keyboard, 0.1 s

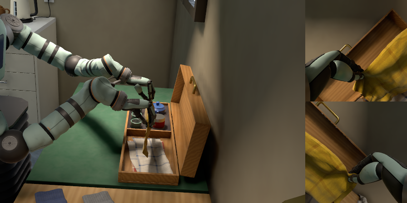R 28 504 987, 45 89 7, 89 -45 1, 0, tips 13 30 106, 19 42 105, 2 41 106. L 28 504 1176, 45 89 -7, -89 45 0, 0, tips 14 -33 106, 20 -42 105, 4 -40 106. Base. Camera 1483, 3 40 92, 100 -8 0

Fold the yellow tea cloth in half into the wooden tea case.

R> d2 r1 l3 L> d3 r1 l3
